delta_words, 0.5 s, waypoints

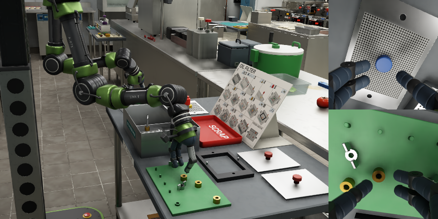R 74 588 1111, -1 100 1, -56 -1 83, 28, tips 0 -23 146, 12 22 147, -12 22 146. L -130 588 1795, 0 100 0, 78 0 62, 35, tips 0 26 145, 12 -26 146, -12 -25 146. Base. Camera 650, 1 33 94, 100 -2 0

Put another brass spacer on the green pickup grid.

R right 7 down 28 near 7 tipnear 1 cw 1 tipright 1t500500500i500500500m500500500 L left 1 open 1t500500500i500500500m500499500 B500500500
